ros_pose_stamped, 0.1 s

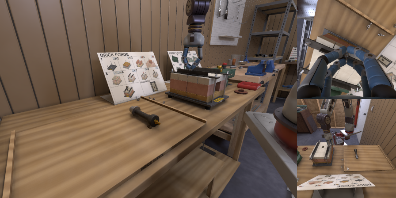R 520 -438 1019, 1 0 -100, 100 -4 1, 0, tips 19 -5 146, 18 8 147, -18 6 146, -18 -8 146. Base. Camera 501 288 1096, 30 -89 -34, -95 -32 -1
pose: {position: {x: 0.5199, y: -0.4384, z: 1.0190}, orientation: {x: 0.721, y: 0.693, z: 0.002, w: 0.002}}
gripper: {position: 0.0000}
thumb: {thumb_x: 0.0188, thumb_y: -0.0054, thumb_z: 0.1462}
index: {index_x: 0.0184, index_y: 0.0078, index_z: 0.1466}
middle: {middle_x: -0.0184, middle_y: 0.0058, middle_z: 0.1460}
ring: {ring_x: -0.0184, ring_y: -0.0075, ring_z: 0.1460}
base: {forward: 0.0000, left: 0.0000, turn_left: 0.000}

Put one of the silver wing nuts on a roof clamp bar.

pose: {position: {x: 0.4715, y: -0.4603, z: 1.0250}, orientation: {x: 0.762, y: 0.648, z: -0.001, w: -0.003}}
gripper: {position: 0.0003}
thumb: {thumb_x: 0.0186, thumb_y: 0.0205, thumb_z: 0.1301}
index: {index_x: 0.0184, index_y: -0.0308, index_z: 0.1198}
middle: {middle_x: -0.0184, middle_y: -0.0301, middle_z: 0.1202}
ring: {ring_x: -0.0184, ring_y: 0.0281, ring_z: 0.1213}
